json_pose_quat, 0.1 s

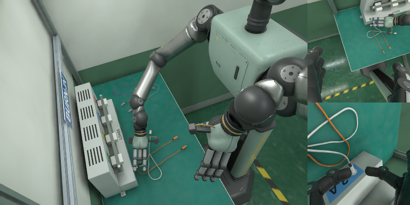R 557 12 87, 29 56 -78, 19 76 62, 22, tips 0 -21 128, 23 90 139, 0 18 130, -23 91 138. L 378 269 546, 32 -18 -93, -36 -93 5, 126, tips 0 76 145, 23 -74 147, 0 -74 147, -23 -74 147. Base. Camera 555 506 1110, -15 -63 -76, -94 33 -10
{"right": {"position": [0.557, 0.012, 0.087], "rotation": [0.109, 0.137, 0.932, 0.316], "gripper": 0.022, "thumb": [0.000, -0.021, 0.128], "index": [0.023, 0.090, 0.139], "middle": [0.000, 0.018, 0.130], "ring": [-0.023, 0.091, 0.138]}, "left": {"position": [0.378, 0.269, 0.546], "rotation": [0.059, 0.967, -0.177, 0.175], "gripper": 0.126, "thumb": [0.000, 0.076, 0.145], "index": [0.023, -0.074, 0.147], "middle": [0.000, -0.074, 0.147], "ring": [-0.023, -0.074, 0.147]}, "base": [0.000, 0.000, 0.000]}

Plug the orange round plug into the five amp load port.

{"right": {"position": [0.529, 0.013, 0.100], "rotation": [0.145, 0.264, 0.915, 0.268], "gripper": 0.023, "thumb": [0.000, -0.021, 0.129], "index": [0.023, 0.102, 0.130], "middle": [0.000, 0.019, 0.130], "ring": [-0.023, 0.101, 0.131]}, "left": {"position": [0.378, 0.270, 0.546], "rotation": [0.058, 0.967, -0.176, 0.175]}}
